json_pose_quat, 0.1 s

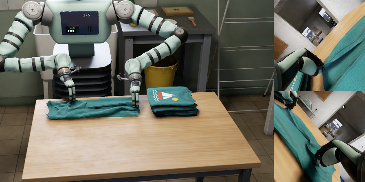R 398 -48 36, 30 7 -95, 93 22 30, 0, tips 14 38 103, 19 46 105, 3 46 104. L 473 241 30, 37 1 -93, -93 0 -37, 0, tips 12 -35 103, 17 -47 105, 4 -44 103. Base. Camera 2079 33 941, -88 12 -46, 12 99 2
{"right": {"position": [0.398, -0.048, 0.036], "rotation": [0.096, 0.611, 0.776, 0.121], "gripper": 0.000, "thumb": [0.014, 0.038, 0.103], "index": [0.019, 0.046, 0.105], "middle": [0.003, 0.046, 0.104]}, "left": {"position": [0.473, 0.241, 0.030], "rotation": [0.136, -0.694, 0.695, -0.129], "gripper": 0.000, "thumb": [0.012, -0.035, 0.103], "index": [0.017, -0.047, 0.105], "middle": [0.004, -0.044, 0.103]}, "base": [0.000, 0.000, 0.000]}

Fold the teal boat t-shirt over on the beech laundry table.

{"right": {"position": [0.415, -0.049, 0.053], "rotation": [0.094, 0.618, 0.772, 0.114], "thumb": [0.015, 0.047, 0.098], "index": [0.017, 0.037, 0.101], "middle": [0.004, 0.043, 0.103]}, "left": {"position": [0.477, 0.242, 0.043], "rotation": [0.123, -0.696, 0.697, -0.118], "thumb": [0.015, -0.047, 0.099], "index": [0.016, -0.035, 0.101]}}
